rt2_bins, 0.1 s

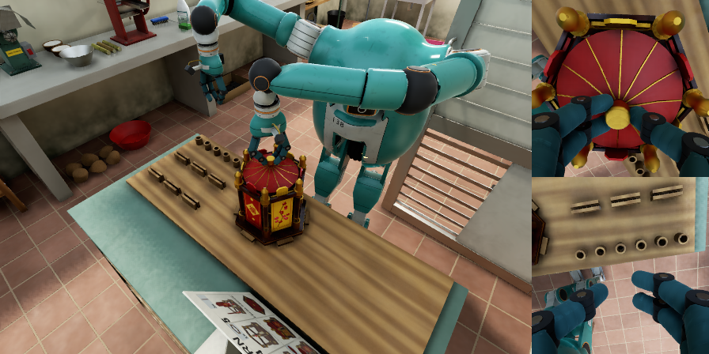R 309 -416 289, 0 0 -100, -26 -96 0, 22, tips 0 -20 145, 12 18 146, -12 19 146. L 450 -126 257, -2 2 -100, 77 -64 -3, 13, tips 0 16 145, 12 -15 146, -12 -15 146. Base. Camera 960 189 776, -60 -39 -70, -52 85 -2

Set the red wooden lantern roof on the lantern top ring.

0 128 128 128 128 128 128 211 128 128 128 128 128 128 128 128 128 128 128 128 128 128 128 254 128 128 128 128 128 128 128 128 128 128 128 128
